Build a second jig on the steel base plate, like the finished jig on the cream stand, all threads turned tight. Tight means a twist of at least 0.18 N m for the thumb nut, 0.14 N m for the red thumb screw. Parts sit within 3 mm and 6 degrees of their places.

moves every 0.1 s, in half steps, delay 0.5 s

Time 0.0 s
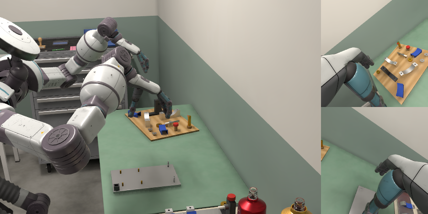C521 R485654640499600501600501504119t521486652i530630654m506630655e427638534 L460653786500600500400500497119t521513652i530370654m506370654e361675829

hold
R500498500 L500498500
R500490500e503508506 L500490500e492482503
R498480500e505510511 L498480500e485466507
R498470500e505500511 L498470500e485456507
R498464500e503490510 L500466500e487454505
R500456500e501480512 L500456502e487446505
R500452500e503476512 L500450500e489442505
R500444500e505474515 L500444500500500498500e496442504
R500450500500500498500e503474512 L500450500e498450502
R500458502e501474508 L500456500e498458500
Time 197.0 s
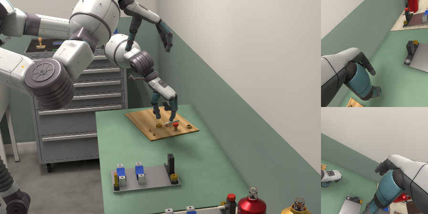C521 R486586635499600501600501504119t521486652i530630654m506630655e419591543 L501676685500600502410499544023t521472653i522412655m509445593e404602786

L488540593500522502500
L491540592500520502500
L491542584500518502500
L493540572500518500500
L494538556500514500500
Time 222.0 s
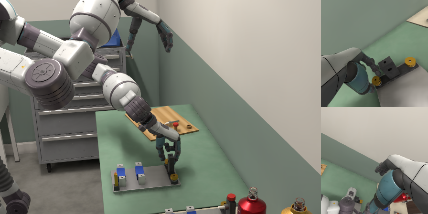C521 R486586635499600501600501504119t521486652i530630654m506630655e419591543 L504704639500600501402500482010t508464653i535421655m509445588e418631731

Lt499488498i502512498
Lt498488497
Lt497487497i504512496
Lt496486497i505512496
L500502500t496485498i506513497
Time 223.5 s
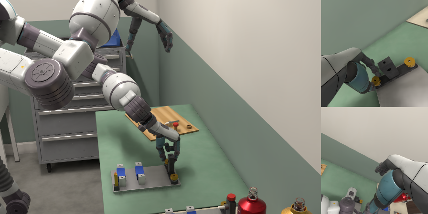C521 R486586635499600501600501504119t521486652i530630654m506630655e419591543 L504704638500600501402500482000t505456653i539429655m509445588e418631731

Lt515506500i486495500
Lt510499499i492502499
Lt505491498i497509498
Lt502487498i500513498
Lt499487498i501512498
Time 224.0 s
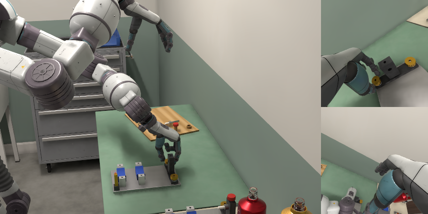C521 R486586635499600501600501504119t521486652i530630654m506630655e419591543 L504704638500600501402500482012t512465653i532419655m509445588e418631731

Lt498488498i502512498
Lt498488498i504512497
Lt497487497i505512496
Lt496486497i506513496
Lt496485498i505513497
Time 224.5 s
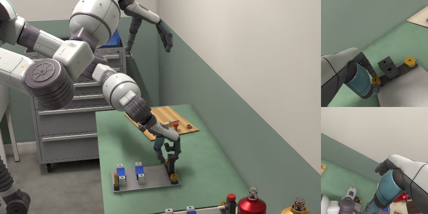C521 R486586635499600501600501504119t521486652i530630654m506630655e419591543 L504704638500600501402500482011t520464653i523422655m509445588e418631731

Lt497484498i504514497
Lt499484499i503514497
Lt501485498i501514496
Lt496497500i503503500
Lt495500500i504500500
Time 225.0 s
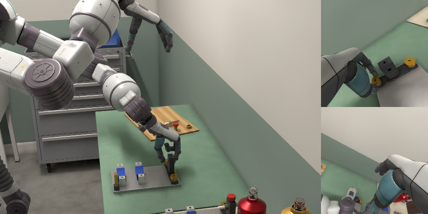C521 R486586635499600501600501504119t521486652i530630654m506630655e419591543 L504704638500600501402500482007t512462653i531424655m509445588e418631731

Lt495502500i504499500
Lt500505500i501496500
Lt507508500i493492500
Lt514510500i486491500
Lt516508500i484493500
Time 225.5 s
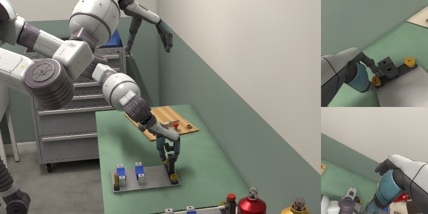C521 R486586635499600501600501504119t521486652i530630654m506630655e419591543 L504704638500600501402500482000t505456653i539428656m509445588e418631731

Lt512503499i489499499
Lt507495499i496506499
Lt503488498i500512498
Lt502487498i501512498
Lt499488497i502512497
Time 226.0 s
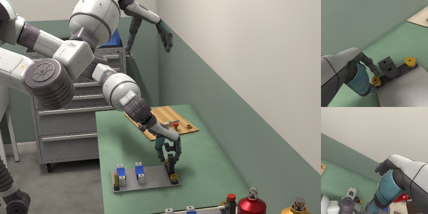C521 R486586635499600501600501504119t521486652i530630654m506630655e419591543 L504704638500600501402500482014t515466654i528418655m509445588e418631731

Lt498488497i503512497
Lt497487497i505512497
Lt496486498i505513497
Lt496485498i505513497
Lt497484498i504514497
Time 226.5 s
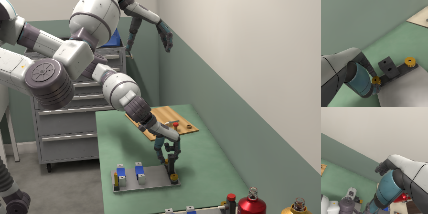C521 R486586635499600501600501504119t521486652i530630654m506630655e419591543 L504704638500600501402500482010t520464653i524422655m509445588e418631731

Lt499484498i504514496
Lt501484498i502515496
Lt502486498
Lt496499500i503501500
Lt495502500i504498500
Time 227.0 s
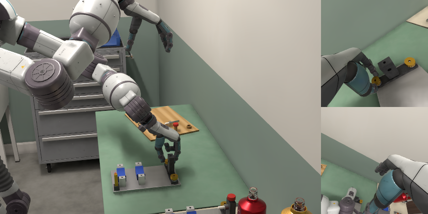C521 R486586635499600501600501504119t521486652i530630654m506630655e419591543 L504704638500600501402500482005t511461653i533424656m509445588e418631731

Lt497504500i502497500
Lt503507500i496493500
Lt511510500i489491500
Lt516509500i484491500
Lt514505500i487496500
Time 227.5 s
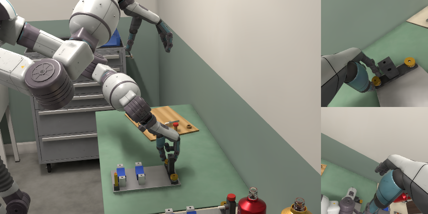C521 R486586635499600501600501504119t521486652i530630654m506630655e419591543 L504704638500600501402500481000t503457653i541428655m509445588e418631731

Lt508498499i493503499
Lt504490498i498511498
Lt502486498i501514498
Lt499488498i502512498
Lt499488497
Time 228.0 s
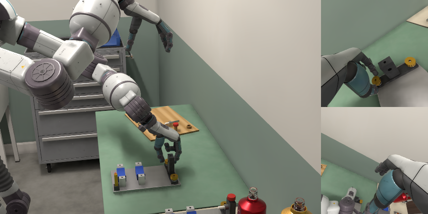C521 R486586635499600501600501504119t521486652i530630654m506630655e419591543 L504704638500600501402500482016t518467653i526417655m509445588e418631731

Lt498487497i504512497
Lt497486497i505512496
Lt496485497i506513496
Lt496485498i505514497
Lt498484498i504514497
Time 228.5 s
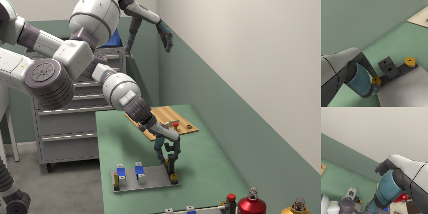C521 R486586635499600501600501504119t521486652i530630654m506630655e419591543 L504704638500600501402501482010t519464653i524422655m509445588e418631731

Lt500484499i502514497
Lt501485498i500514496
Lt496497500i503503500
Lt495501500i504500500
Lt496502500i504498500
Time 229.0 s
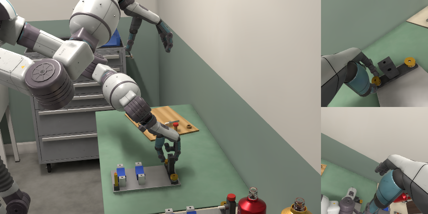C521 R486586635499600501600501504119t521486652i530630654m506630655e419591543 L504704638500600501402501482004t509460653i534425656m509445588e418631731

Lt501506500i499495500
Lt509509500i492491500
Lt515510500i485491500
Lt515508499i485493499
Lt510501499i490500499
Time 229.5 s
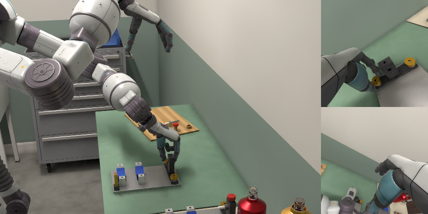C521 R486586635499600501600501504119t521486652i530630654m506630655e419591543 L504704638500600501402500481001t502457653i541428656m509445588e418631731

Lt506493499i497508499
Lt503487498i500513498
Lt499487498i501513498
Li502512497
Lt498488497i504512497
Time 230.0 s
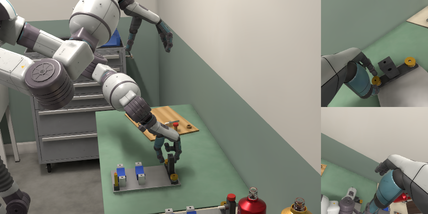C521 R486586635499600501600501504119t521486652i530630654m506630655e419591543 L504704638500600501402500482016t519467653i524417655m509445588e418631731

L500502500t497487497i505512496
Lt497486497i506513496
Lt497485498i505513497
Lt498484498i504514497
Lt499484499i503514497
